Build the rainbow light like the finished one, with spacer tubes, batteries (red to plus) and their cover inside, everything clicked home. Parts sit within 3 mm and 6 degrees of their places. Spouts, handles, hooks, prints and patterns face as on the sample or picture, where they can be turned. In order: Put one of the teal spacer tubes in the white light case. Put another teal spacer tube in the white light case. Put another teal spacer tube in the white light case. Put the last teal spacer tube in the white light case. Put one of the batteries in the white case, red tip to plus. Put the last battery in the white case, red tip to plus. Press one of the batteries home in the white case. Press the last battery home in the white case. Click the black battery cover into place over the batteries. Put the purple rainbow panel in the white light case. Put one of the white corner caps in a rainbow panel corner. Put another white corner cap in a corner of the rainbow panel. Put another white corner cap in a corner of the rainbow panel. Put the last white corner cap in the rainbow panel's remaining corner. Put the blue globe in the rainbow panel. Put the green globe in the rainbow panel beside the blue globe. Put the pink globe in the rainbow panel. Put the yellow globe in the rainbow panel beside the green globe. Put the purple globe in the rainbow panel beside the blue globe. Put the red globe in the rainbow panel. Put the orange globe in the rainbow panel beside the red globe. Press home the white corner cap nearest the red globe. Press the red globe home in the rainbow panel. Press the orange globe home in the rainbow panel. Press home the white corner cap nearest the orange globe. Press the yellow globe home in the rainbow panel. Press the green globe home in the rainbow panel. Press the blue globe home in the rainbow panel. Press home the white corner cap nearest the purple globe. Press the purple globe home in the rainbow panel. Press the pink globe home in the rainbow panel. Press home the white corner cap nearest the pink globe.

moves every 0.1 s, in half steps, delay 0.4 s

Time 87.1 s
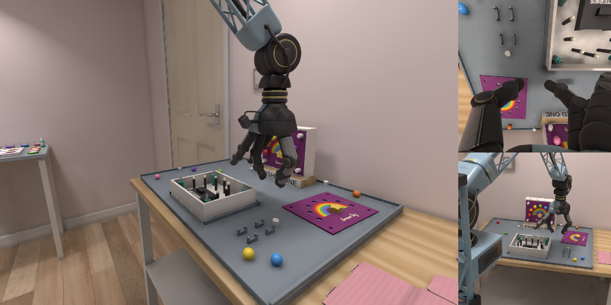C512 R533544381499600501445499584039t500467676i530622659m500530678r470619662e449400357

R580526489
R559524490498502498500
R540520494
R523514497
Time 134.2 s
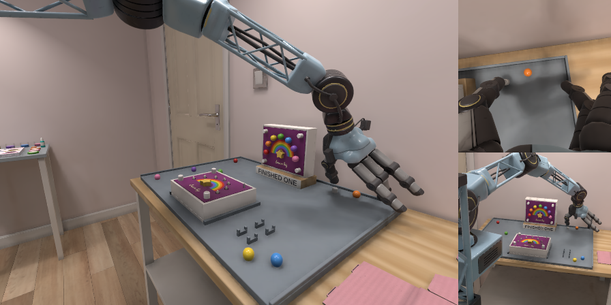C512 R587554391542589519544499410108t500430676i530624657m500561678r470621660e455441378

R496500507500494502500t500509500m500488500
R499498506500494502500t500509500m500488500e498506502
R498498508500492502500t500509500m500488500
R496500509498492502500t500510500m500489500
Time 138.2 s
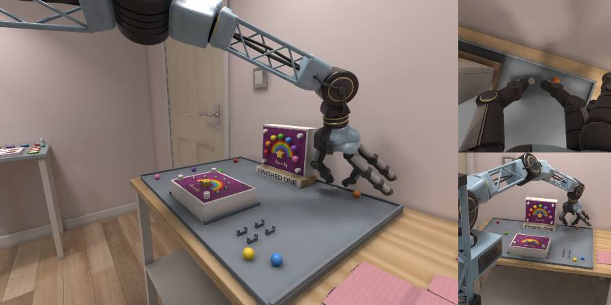C512 R581554404524594524577497436021t500477676i530624657m500521678r470623659e457450376

R494510507
R497516503
R500522502
R500522500
R500514500
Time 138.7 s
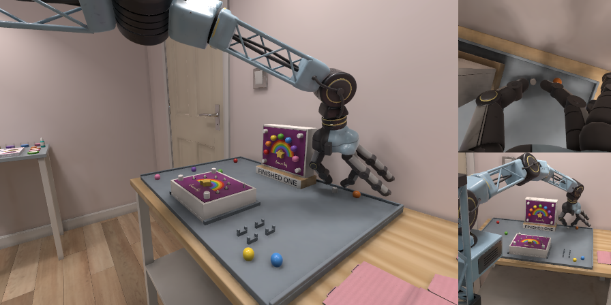C512 R580555406524594525577497436021t500477676i530624657m500521678r470623659e456449377

R498508498
R500504498
R500502500
R500502500
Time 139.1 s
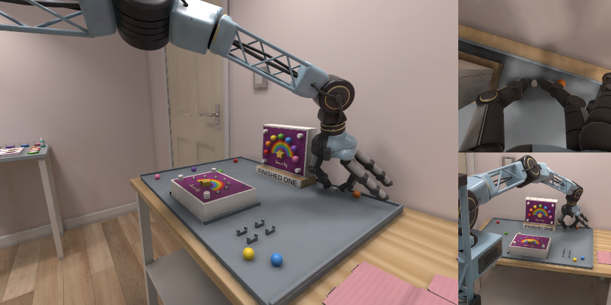C512 R580559406524594524577497436021t500477676i530624657m500521678r470623659e456453376

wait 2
Rt500502501m500496500r500502498
Rt500504501m500494500
Rt500504500
Rt500506500m500494500
Rt500506500m500494500
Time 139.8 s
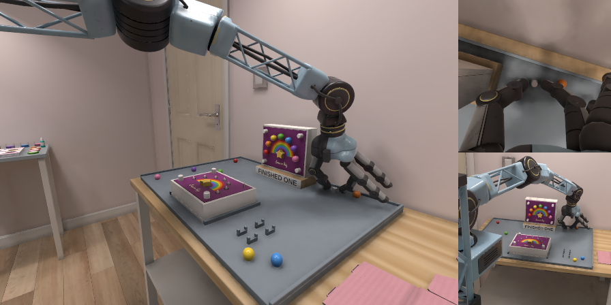C512 R580559406524594525577497436020t500477676i530624657m500521678r470623659e457453376

Rt500502500m500498500
Rt500503498i500498502m500495497r500501499
Ri500495505r500499501
R500498498t500505498i500493506m500493497r500497502
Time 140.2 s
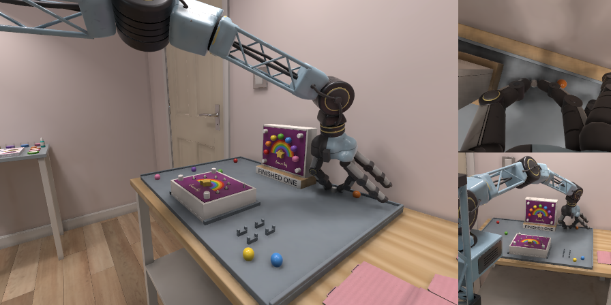C512 R580559406524594525577498436011t500481676i530624657m500515679r470622659e457453376

R500490498i500492506m500494499r500497502
R495478497498496498500i500496503r500497502
R484466490500492498500t500504499i500495504r500494504
R466462478500482500500i500495504m500493497r500493505e489430512
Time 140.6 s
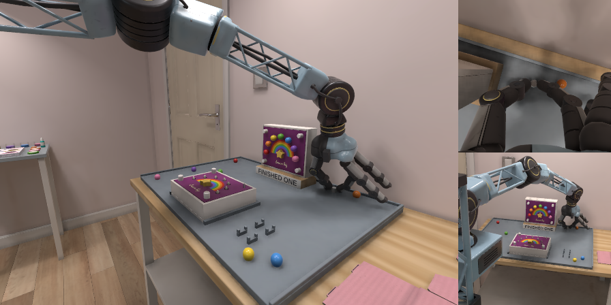C512 R580559406524594525577498436010t500481676i530622659m500514678r470621661e457453376

R444466463500470502500e488412499
R426474455498454502500i500499501e486404489
R412474452500442500500e491404474
R408478453500436502500i500501499m500499500e493418466
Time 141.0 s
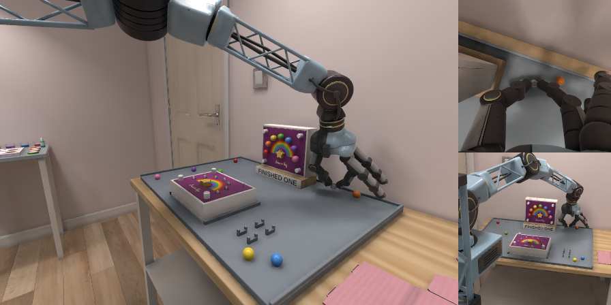C512 R577554403523594526580497441009t500482676i530614666m500514679r470614666e455443377

R411482458500434502500t500501501i500512490m500501502r500514489e496434462
R416484461499432504500t500503501m500499502
R419488466499430504500
R424488471499432504500t500504500
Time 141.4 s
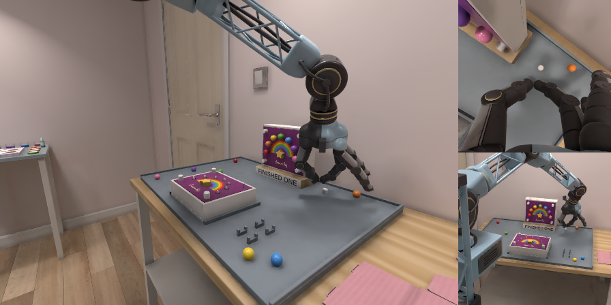C512 R560549395513594533596496474000t500485675i530612667m500508676r470611668e453423374

R431490477500434502500t500501500r500501499
R456494486500456502500t500503499i500497503m500494498r500496503
Ri500494505r500493506
R498500500i500494505r500493505
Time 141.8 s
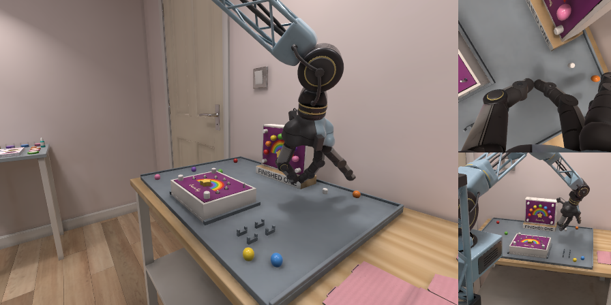C512 R543546388497594534598496521000t500487676i530624658m500508678r470624657e452414367

Rt500503499r500494505
Ri500495504r500494504
R500498500m500496498r500496503
R500492500t500499499i500499500m500501499r500501499
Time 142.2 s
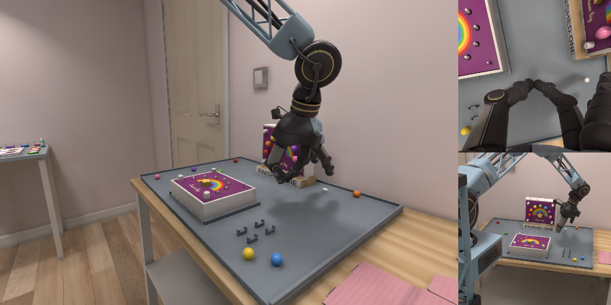C512 R537545386490594533592496539000t500487676i530619662m500507678r470619662e452412365

R503486503500504500500t500492500i500507495m500510500r500508494
R515488507500512500500t500489500i500510492m500514500r500511492
R532498515500524500500r500507494
R546506522500538500500r500504497
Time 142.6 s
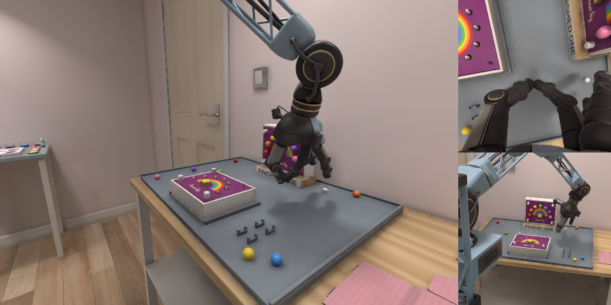C512 R537545386489594533592497539000t500487676i530615665m500508678r470614665e452411365

R559510529500548500500
R568512535500558498500
R575516539500562498500
R575518541500564498500
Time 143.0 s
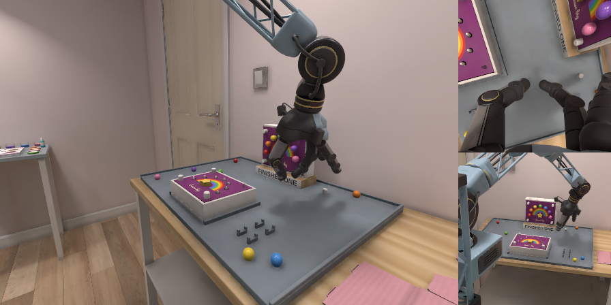C512 R543544389494594534597497524020t500477676i530625657m500521678r470624658e452413367

R574520538500560498500e501558541
R565522532500554498500
R553522528500544498500
R541522519498534498500
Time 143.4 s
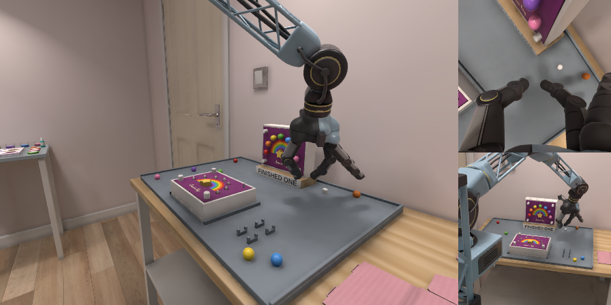C512 R558547397508594533598498483022t500477676i530625657m500522678r470625657e453422372

R530520515499524496500
R516516510500514498500
R507510504500506498500
R502504498
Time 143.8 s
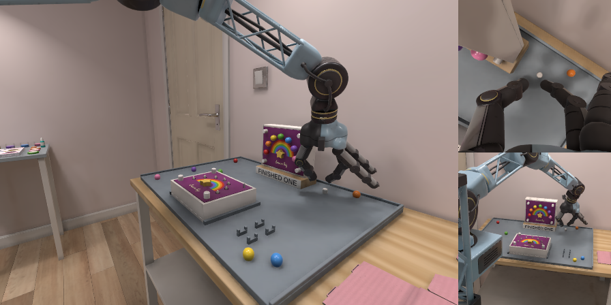C512 R569551402518594529588498452022t500477676i530625657m500522678r470624657e454434378

hold
hold
hold
hold
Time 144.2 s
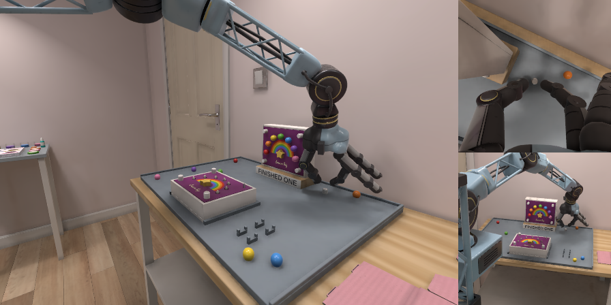C512 R571554403521594527585497447022t500476676i530625657m500522678r470624657e454438379

R502506500
R502514498
R502522498
R500524500
R500520500
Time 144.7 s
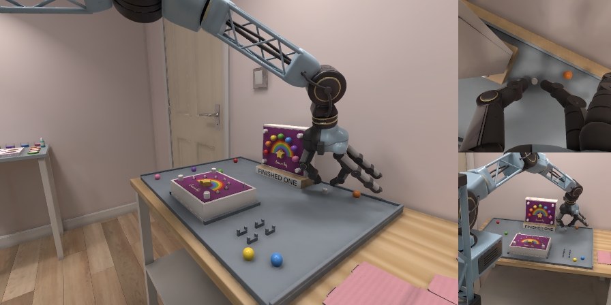C512 R571554404521594527585497447022t500476676i530625657m500522678r470624657e454438379

R500516500
R500508500
R500504500
hold
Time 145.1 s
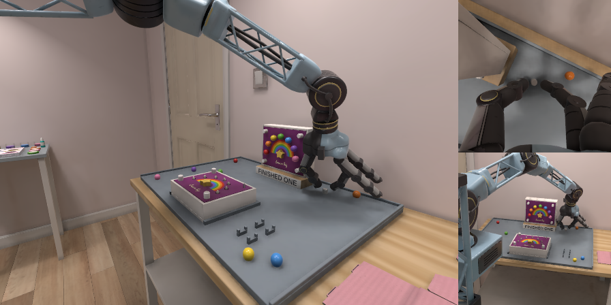C512 R572558403521594527585497447022t500476676i530625657m500522678r470624657e455441378

hold
R502504502
Rt500499500
hold
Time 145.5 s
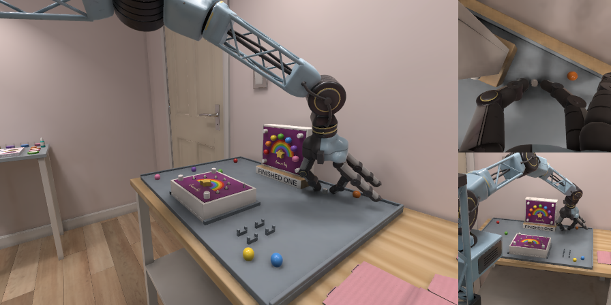C512 R572559403521594527585497447022t500477676i530625657m500522678r470624657e455442378

hold
Rt500503500m500496500
Rt500504500m500495500
Rm500495500
Rt500504500m500495500
Rt500504500m500495500
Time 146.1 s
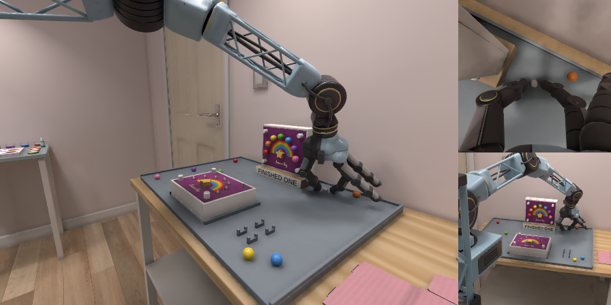C512 R572559404521594527585497447022t500477675i530625657m500522678r470624657e455442378

Rt500504500m500495500
Rt500501500m500498499
Rt500502499i500497502m500496498r500497502
R500500500i500495504r500495504
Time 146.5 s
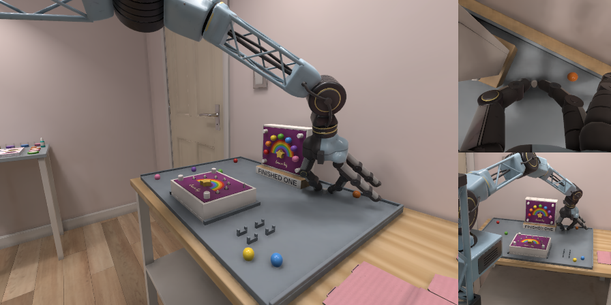C512 R572559404521594527585497447012t500480676i530625657m500516678r470624657e455442378

R500492500t500504499i500495505m500494498r500495504
R500478498i500492506r500499501
R497460497
R483452492i500494505r500502498
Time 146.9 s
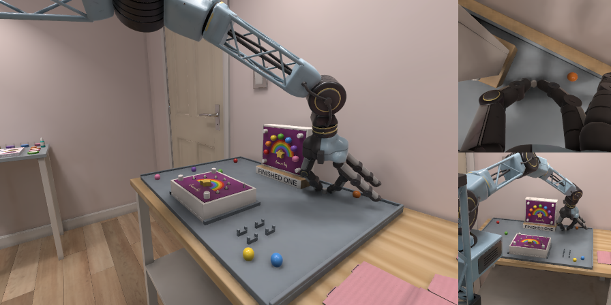C512 R572559404521594527585497447010t500480676i530622659m500514678r470621660e455442378

R461454483
R437458470i500496502e468404518
R416464461i500501499r500496502
R401468458500496502500i500501499r500495504
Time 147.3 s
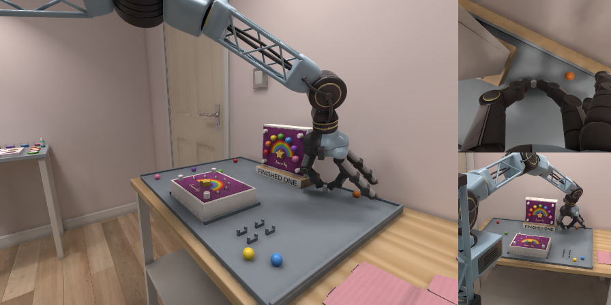C512 R571554403521594527585497447009t500481676i530614665m500514678r470617664e454436379

R391472456500486502500i500499500r500495504
R393476454500472502500
R402482460500454502500r500499500e485430456
R418488470500440502500e494456460
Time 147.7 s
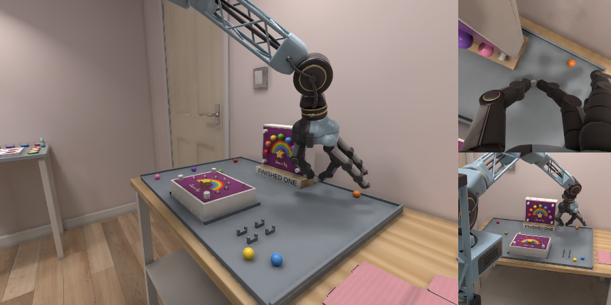C512 R560547398522594528585496447009t500481676i530611667m500514678r470615664e448420381

R433492477499432504500e502476462
R446492484499430504500m500495499r500499500
R454496486499432504500
R459496489500432502500
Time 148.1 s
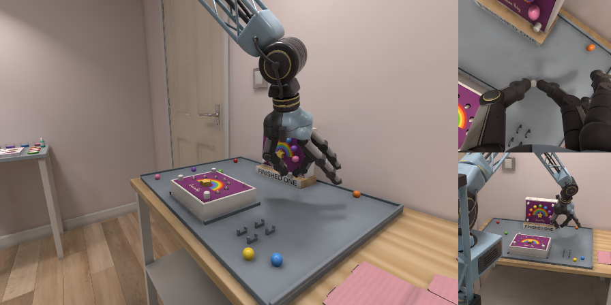C512 R539542390517594531593496463009t500481676i530610668m500514678r470611668e443400374

R465498490500432502500
R468498495500432502500e510512494
R472500496500434502500e508516500
R471500500500434502500e507516504
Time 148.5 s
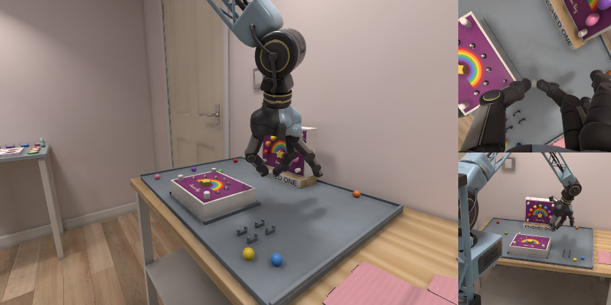C512 R526540387501594535600496509009t500481676i530610668m500514679r470610668e443396367

R476500499500434502500e507518504
R477500501500434502500e507518508
R481502502500434500500e506518511
R483504504500434500500
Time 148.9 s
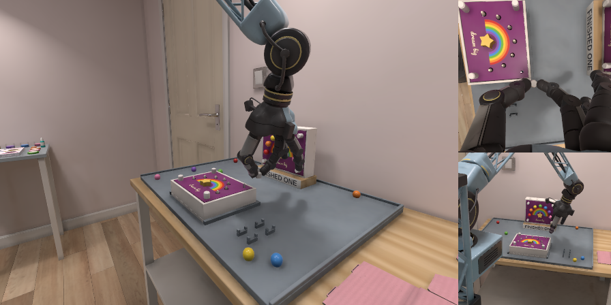C512 R518540385483594530581496558009t500481676i530610668m500514679r470610668e445398364

R484504507500434500500
R486506507498440502500
R489506506498448502500
R492506507500456500500
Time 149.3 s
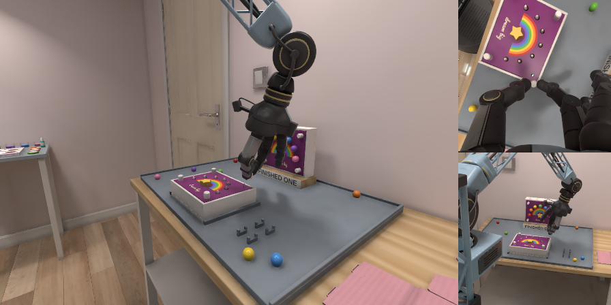C512 R514540385471594519546496589009t500481676i530610668m500514679r470610668e446401366

R494506507500466500500
R495508503500476500500
R497508503500486500500
R500506500
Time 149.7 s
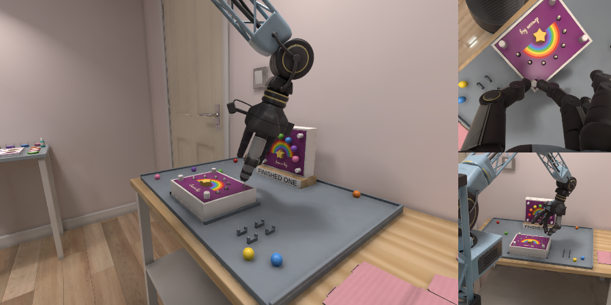C512 R511541386466594505506497600009t500481676i530610668m500514679r470610668e446404369

hold
hold
hold
hold
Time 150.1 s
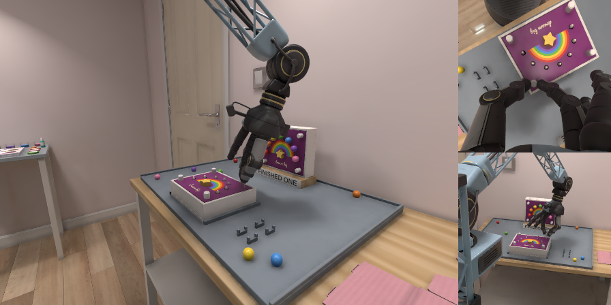C512 R510543386466594500491496599009t500481676i530610668m500514679r470610668e447405370

hold
R502502502
hold
R503506505
R503506505
R502512502
R500514500
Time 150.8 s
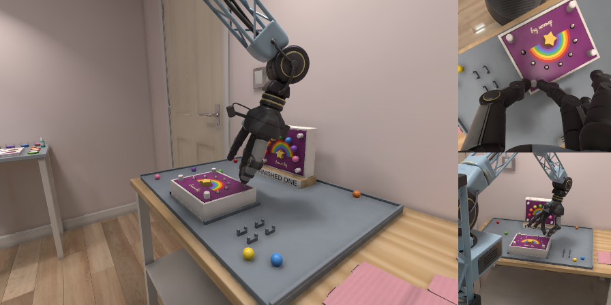C512 R511543387466594500491496600009t500481676i530610668m500514679r470610668e447405370

R500514500
R500510500
hold
hold
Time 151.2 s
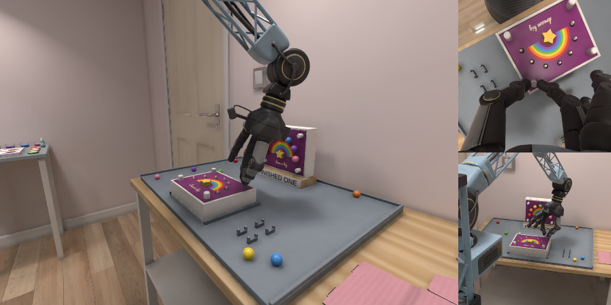C512 R511545387466594500491496600009t500481676i530610668m500514679r470610668e448407371

R500502500
hold
hold
R498502500
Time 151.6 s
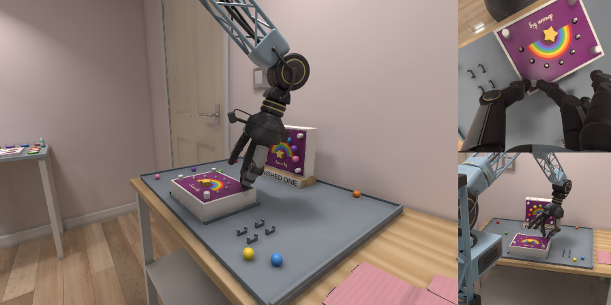C512 R511547387466594500491496600009t500481676i530610668m500514679r470610668e448408371

hold
Rt500502500m500497499
Rt500501500m500500501
Rt500499500m500501500
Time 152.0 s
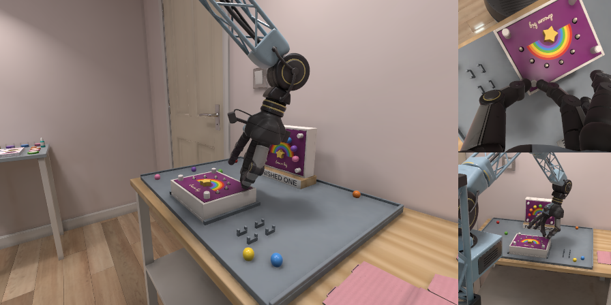C512 R511547387466594500491496600009t500481676i530610668m500514679r470610668e448408371

hold
Rt500499500m500501500
Rt500498500m500502500
Rt500495500i500501499m500506500r500501499
